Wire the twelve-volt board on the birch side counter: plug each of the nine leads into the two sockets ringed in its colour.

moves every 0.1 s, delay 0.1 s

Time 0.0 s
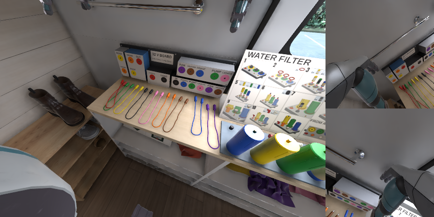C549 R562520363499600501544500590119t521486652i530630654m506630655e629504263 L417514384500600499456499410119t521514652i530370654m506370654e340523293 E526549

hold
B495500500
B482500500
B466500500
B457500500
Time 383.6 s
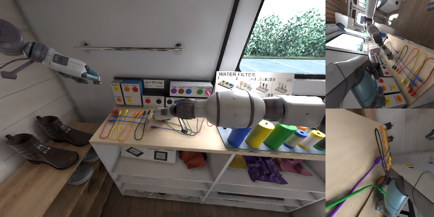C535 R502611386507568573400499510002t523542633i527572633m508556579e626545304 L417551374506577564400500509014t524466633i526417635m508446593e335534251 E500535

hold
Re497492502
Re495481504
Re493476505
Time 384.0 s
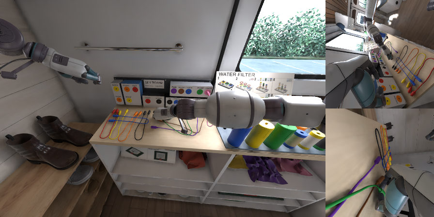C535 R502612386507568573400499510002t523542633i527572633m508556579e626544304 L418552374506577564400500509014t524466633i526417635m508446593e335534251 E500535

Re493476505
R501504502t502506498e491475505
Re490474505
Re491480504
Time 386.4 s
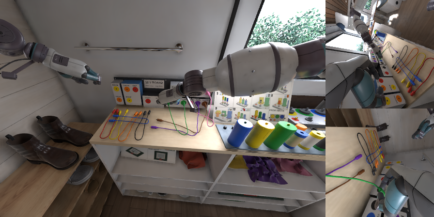C535 R515586388513575565401508511001t525543633i527573634m508556579e625501297 L418552374506577564400501509014t524466633i526417635m508446593e335534251 E500535

R545493509489502492500t502515492i502486492e522526492
R546494508488502492500t502517491i503485491e520526493
R547494508489502492500i503485492e513512493
R546493508490502492500t503516492
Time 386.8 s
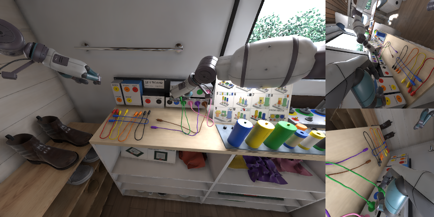C535 R531584390522581555402519511000t524544632i527572634m508556579e632509294 L417552374506577564400500509014t524466633i526417635m508446593e335534250 E500535

R545493508490503491500
R544494508490503491500e500495498
R538495508491502493500
R530496506493502494500
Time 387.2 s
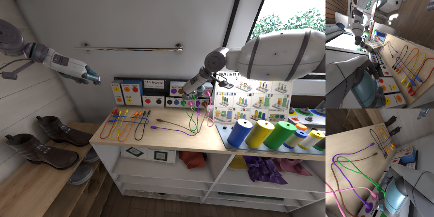C535 R550581393532585543405531510000t524544632i527572634m508556579e634509291 L418552374506577564400500509014t524466633i526417635m508446593e335534251 E500535

R521497504495502495500
R514498503497501496500t503514493i503486493
R507499502i502487493
Rt502510496i502490496m500500499
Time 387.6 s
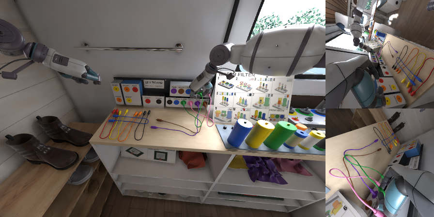C535 R560580394538585536408537509000t524544632i527572634m508556579e634508291 L418552374506577564400500509014t524466633i526417635m508446593e335534250 E500535

Rt501506497i501494497
hold
hold
R500501503502499500500
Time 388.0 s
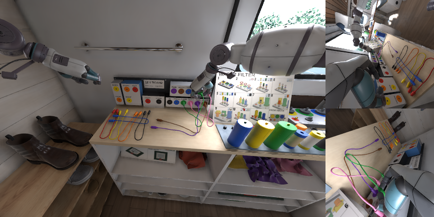C535 R560580395538585535408538509001t524543633i527573634m508556578e634508291 L418552374506577564400500509014t524466633i526417635m508446593e335534250 E500535

R500502506504499500500
R500503508504498500500
R500502508504498499500
R500501507e499498500
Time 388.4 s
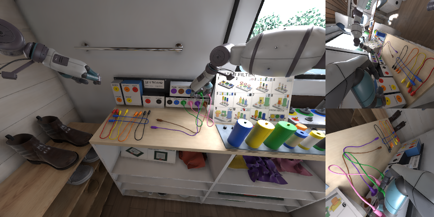C535 R560580397538584540408538509001t524543633i527573634m508556578e634509292 L418552374506577564400500509014t524466633i526417635m508446593e335534251 E500535

R500500506502499500500e498497501
R501499505
R501500504
hold
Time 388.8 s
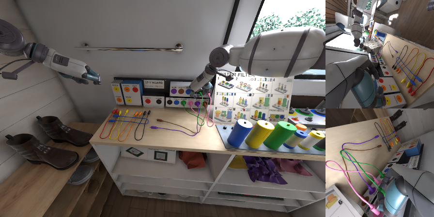C535 R560581399538582542408538509001t524543633i527573634m508556578e633509292 L418552374506577564400500509014t524466633i526417635m508446593e335534251 E500535

hold
R500500501t501509497i501492496m500500501
Rt501511496i502490495
Rt501513495i502488494
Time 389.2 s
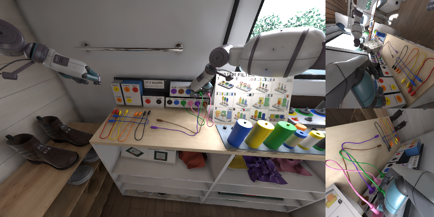C535 R561581400538582542408538509001t525543633i527572634m508556578e633509292 L418552374506577564400500509014t524466633i526417635m508446593e335534251 E500535

Rt502514494i503487494
Rt502516492i503484491
R500501504
R500501505t502517492
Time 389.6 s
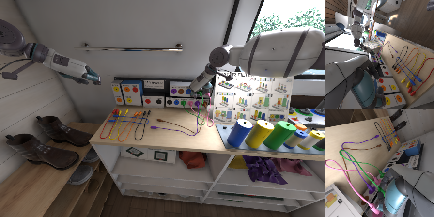C535 R561581400538582542408538509000t525544632i528572634m508556579e633509292 L418552374506577564400500509014t524466633i526417635m508446593e335534251 E500535

R500500505i503484492
hold
hold
hold
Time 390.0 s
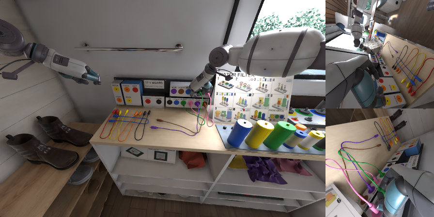C535 R561581401538582542408538509000t525544632i528572634m508556579e633509293 L418552374506577564400500509014t524466633i526417635m508446593e335534251 E500535

R501502504t503524487i504478486
R501502507t503527485i505476484
R501502508
R500502509i505475484
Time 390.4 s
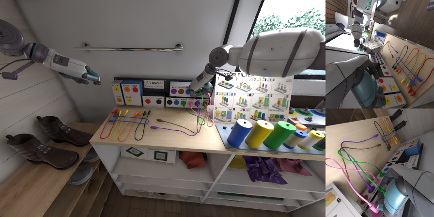C535 R561581402538582542408538509000t525544632i528572634m508556579e632510294 L418552374506577564400500509014t524466633i526417635m508446593e335534251 E500535

hold
hold
R501501503
R501501502
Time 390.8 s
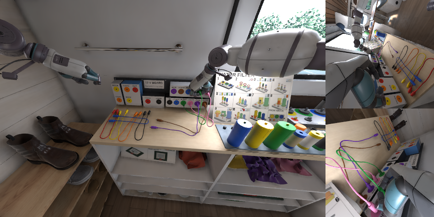C535 R561581403538582543408538509000t525544632i527572634m508556579e632510294 L418552374506577564400500509014t524466633i526417635m508446593e335534251 E500535

hold
R500501502
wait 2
Rt502514493i503487493
Rt501500500i500499500
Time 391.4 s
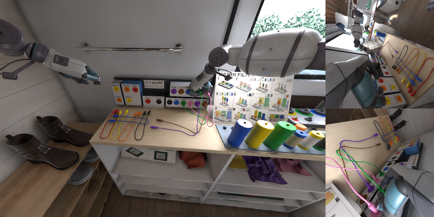C535 R561581402538582543408538509000t525544632i527572634m508556579e632510294 L418552374506577564400500509014t524466633i526417635m508446593e335534251 E500535

Rt500499500i499500500
R501502501i499500500
R501502501t499500500i500500499
Rt499500500i500500499
Rt499495500i499504499m500500501
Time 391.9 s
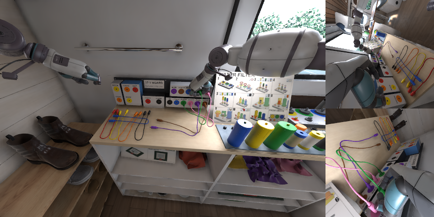C535 R561581402538582543408538509003t525542632i527574634m508556579e632510294 L418552374506577564400500509014t524466633i526417635m508446593e335534251 E500535

Rt500491500i499509500m500501505
Rt500491501i499510501m500498510
Rt500496501i499505502m500499514
R498497500i500500501m500500510
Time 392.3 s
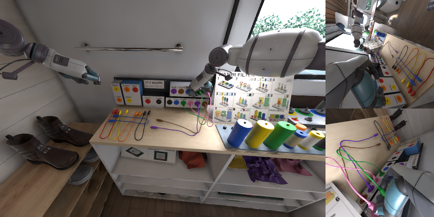C535 R561581402537582543408538509015t525533633i526583634m508555586e632510294 L418552374506577564400500509014t524466633i526417635m508446593e335534251 E500535

R495491498m500501509
R492484495t500501500i500499500m500501507
R490479493e497486497
R491479493m500499499
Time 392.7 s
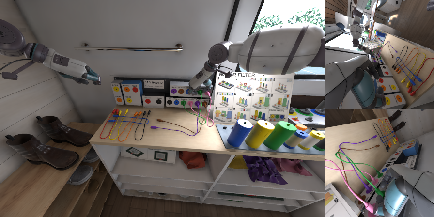C535 R558575400538582542408538509014t524534633i526582635m508555598e632507293 L417552374506577564400500509014t524466633i526417635m508446593e335534250 E500535

R493484494
R496492497
Rm500500497
hold
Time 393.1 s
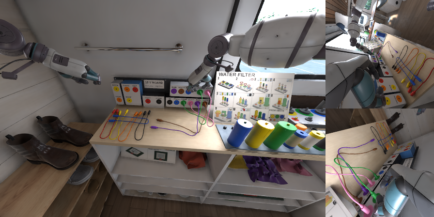C535 R556571399538582542408538509013t524535633i526582635m508554595e631504292 L418552374506577564400500509014t524466633i526417635m508446593e335534251 E500535

Rm500500498
hold
hold
R505496494501500501500 L505505500499496500500
R512492487502500503500 L510510500497492500500
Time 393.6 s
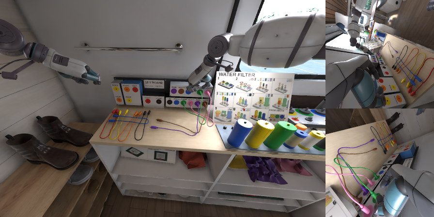C535 R556571399538582542408538509013t524535633i526582635m508554593e631504292 L418552374506577564400500509014t524466633i526417635m508446593e335534251 E500535

R521486477503500506500e532511472 L516515499496488500500
R528482469504499508500e541520463 L520517498496486500500
R533478464505499508500 L524520498495484500500
R534477461506499509500e544524449 L525523499494482499500
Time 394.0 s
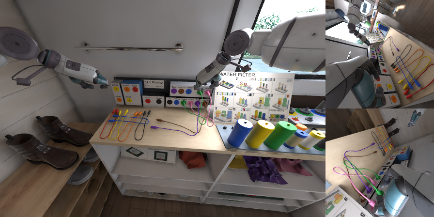C535 R566563387530583548405528510013t524535633i526582635m508554593e647511277 L425560373493581558401500488014t524466633i526417635m508446593e336534253 E500535

R534476461506498509500e542529446 L525525499494481498500
R535477461506498509500 L525526499494481498500
R536476461505499509500 L526524499494481498500
R534476461505499509500 L526524499494481497500
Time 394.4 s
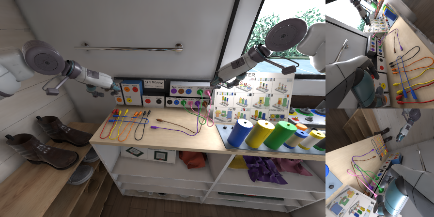C535 R580553371518581556402515510013t524535633i526582635m508554593e663521254 L435570372481586547407500462014t524466633i526417635m508446593e340533261 E500535

R533478463505499509500 L525525499494481497500e512499524
R530480466505499508500 L525526499495481496500e514499525
R524484474504499506500 L525524500495481496500
R517488481503499504500 L524525499495481496500
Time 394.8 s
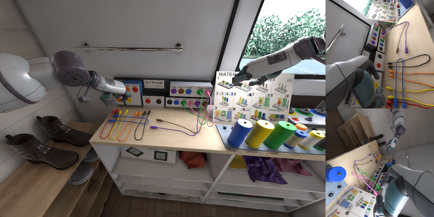C535 R591546359510578562401505510013t524535633i526582635m508554593e669528238 L443580371474590536419500441014t524466633i526417635m508446593e344533268 E500535

R511492488502499503500 L524526500495481496500
R508495491501499502500 L524527500496481495500
R505497495501500501500 L524525500496481495500
L523525499496481494500e519507525
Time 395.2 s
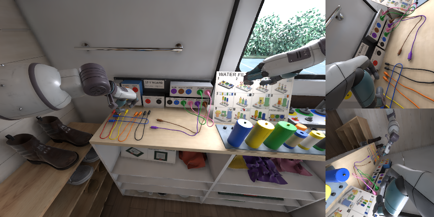C535 R595543354506577564400501509013t524535633i526582635m508554593e671532228 L453590370472594522438500422014t524466633i526417635m508446593e351536280 E500535

L523524500497481494500
L523525500498481495500
L522524499498483495500
L519520499498485495500
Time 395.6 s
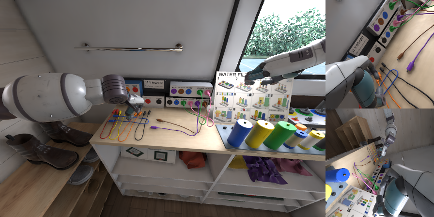C535 R595543353506576564400501509013t524535633i526582635m508554593e672532228 L462600370475596511461500408014t524466633i526417635m508446593e359540290 E500535

L513514499499489496500
L509510499499492498500
L507508499500494498500
L507508500500495498500e506501506
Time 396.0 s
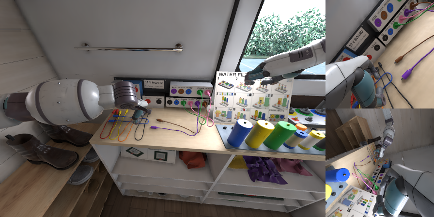C535 R595543353506576564400501509013t524535633i526582635m508554593e672532228 L468606369479598505475500403014t524466633i526417635m508446593e365545296 E500535

L504506500500497499500e504500504
hold
hold
L500499500500500500500
hold
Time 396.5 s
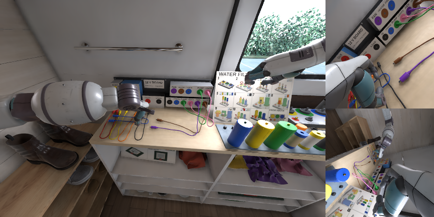C535 R595542353506576564400501509013t524535633i526582635m508554593e672532228 L469607369480598505479500402014t524466633i526417635m508446593e367545297 E500535

hold
L500508499
L500515499
L500518499
L500516500
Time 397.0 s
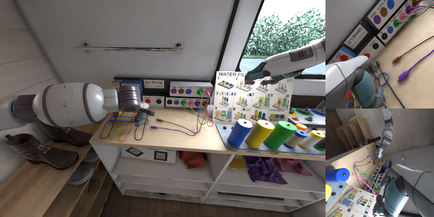C535 R595542353506576564400501509013t524535633i526582635m508554593e672532228 L469610369480598504479500402014t524466633i526417635m508446593e367547297 E500535

L500513500
L500511500
L500506500
hold
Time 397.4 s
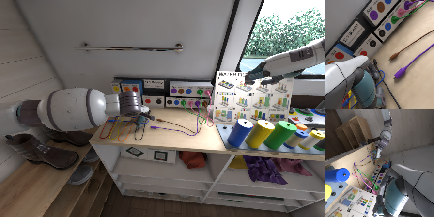C535 R595542353506576564400501509013t524535633i526582635m508554593e672532228 L469615369480598505479501402014t524466633i526418634m508446593e367550297 E500535

Lt500496500i500503501
R500501501 Lt500495500i500504501
hold
Li500504501
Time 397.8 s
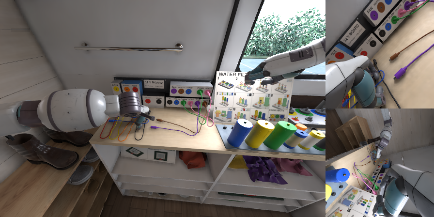C535 R595542353506576564400501509013t524535633i526582635m508554593e672532228 L469615369480598505479501402009t524462633i526420634m508446593e367550297 E500535

Li500504501
Lt500499500
Lt500498500i501504501
Lt500497500i501504501
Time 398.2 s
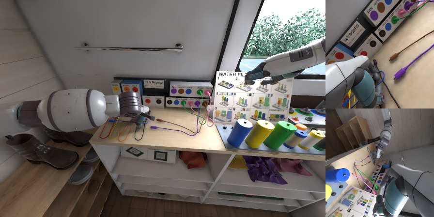C535 R595542353506576564400501509013t524535633i526582635m508554593e672532228 L469615369480598505479501402006t524461633i526422635m508446593e367550297 E500535

Lt500497500i500504501
Lt500497500i500504501
Lt500497500i500504501
Lt500497500i500504501
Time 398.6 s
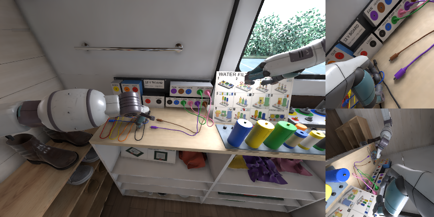C535 R595542353506576564400501509013t524535633i526582635m508554593e672532228 L469615369480598505479501402001t524457633i527426635m508446593e367550297 E500535

Lt500497500i500504501
Lt500497500i500504501
Lt500496500i500504501
Lt500496500i500504501
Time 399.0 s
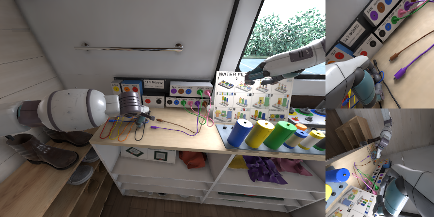C535 R595542353506576564400501509013t524535633i526582635m508554593e672532228 L469615369480598505479501402000t524454633i527429634m508446593e367550297 E500535

Lt500496500i500504501
Lt500496500
Lt500495500i500499501
Lt500498498i500502499
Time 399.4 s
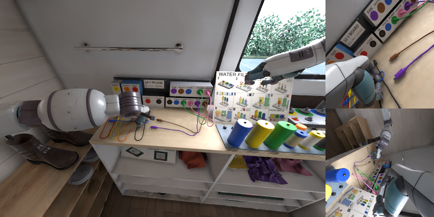C535 R595542353506576564400501509013t524535633i526582635m508554593e671532228 L469615369480598505479501402000t524452634i527431635m508446593e367550297 E500535

L499506499499500501500t501495497i501506498m500500497
L499506500t502492495i502510496m501501496
Lt502491495
Lt501491495m500500496
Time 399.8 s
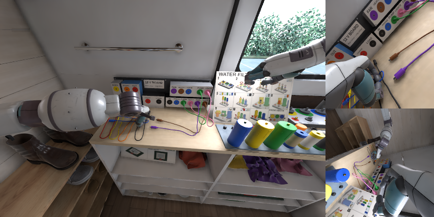C535 R595542353506576564400501509013t524535633i526582635m508554593e671532228 L469615369480598505479500402000t524450633i528433634m509446590e367550297 E500535

Lm500500496
Lm500500496
Lm500500496
L499501499m500500496
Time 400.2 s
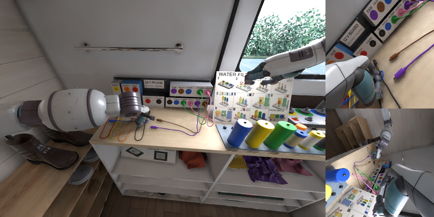C535 R595542353506576564400501509013t524535633i526582635m508554593e672532228 L469615369480598505479501402000t525450632i528433634m509446586e367550298 E500535

L499496499m500500496e499493500
L499489499m500500496
L500481500t501493497i501506498m500499497
L497476500t500496498i500503499
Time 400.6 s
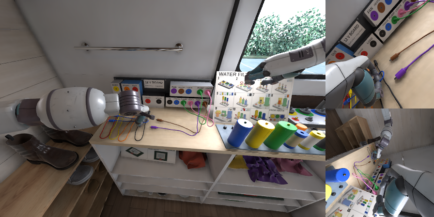C535 R595542353506576564400501509013t524535633i526582635m508554593e672532227 L469613369480598504479500402000t525449633i528434634m509446581e367548297 E500535

L491469503t500497498i500502499m500498499
L485463504t500496498m500499499e490481491
L482458505e488478489
L481456505e489479489
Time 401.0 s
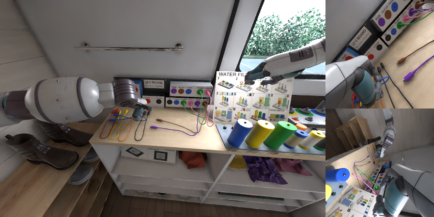C535 R595542353506576564400501509013t524535633i526582635m508554593e672532227 L465600370480598504479500402000t524450633i528433634m509444579e363540294 E500535

L481457505e490480489
L480458505
L480458506
L479462506
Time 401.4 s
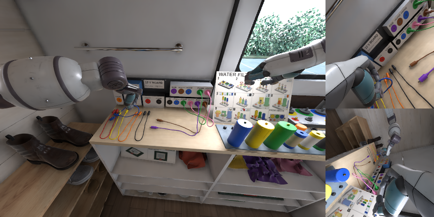C535 R595543353506576564400501509013t524535633i526582635m508554593e672532228 L458584372480598504479500402000t524450633i528433634m509444578e360535291 E500535

L478463506
L477465506e491486488
L477466506e491487488
L477468506e492487489
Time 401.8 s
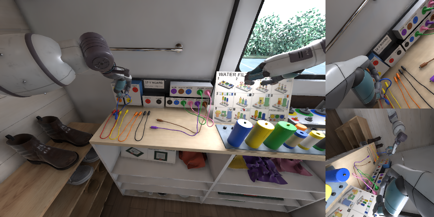C535 R595543353506576564400501509013t524535633i526582635m508554593e672532228 L448567375480598504479500402000t524450633i528433634m509444578e356528285 E500535

L477470507
L477474506
L478479504
L479483502
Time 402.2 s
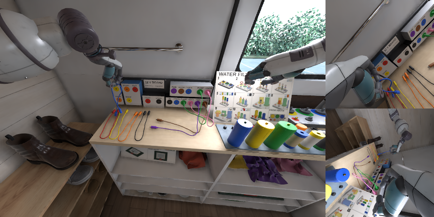C535 R595542353506576564400501509013t524535633i526582635m508554593e672532228 L440556377480598504479500402000t524450633i528433634m509444578e354525282 E500535

L480487502
L482488502
L486486501
L491483501
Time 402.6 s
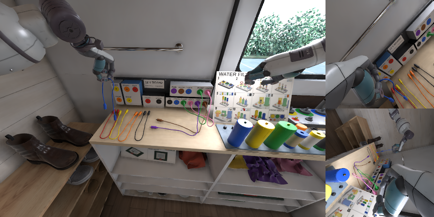C535 R595542353506576564400501509013t524535633i526582635m508554593e672532228 L432550378480598504479500402000t524450633i528433634m509444578e351524278 E500535

L496482500e501491499
L499483500e502489500
L500486500
L500490500
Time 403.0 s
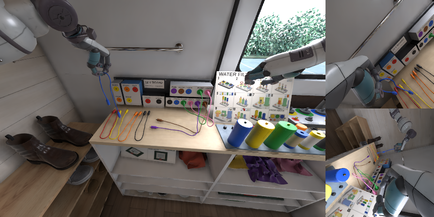C535 R595542353506576564400501509013t524535633i526582635m508554593e672532228 L429544378480598504479500402000t524450633i528433634m509444578e351522277 E500535

L500496500
hold
hold
hold
